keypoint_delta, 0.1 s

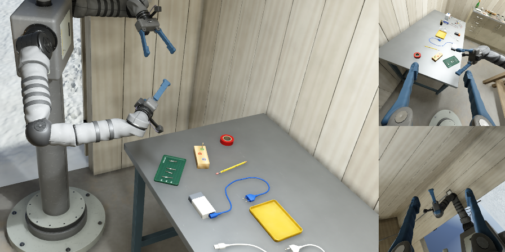R -38 938 1604, 24 -1 97, -55 82 15, 124. L -39 833 1777, 48 55 -68, -77 -11 -62, 124. Camera 1189, 6 56 83, 99 -11 0

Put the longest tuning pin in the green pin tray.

R512485529496561527479552467 L500500500500500500500500500
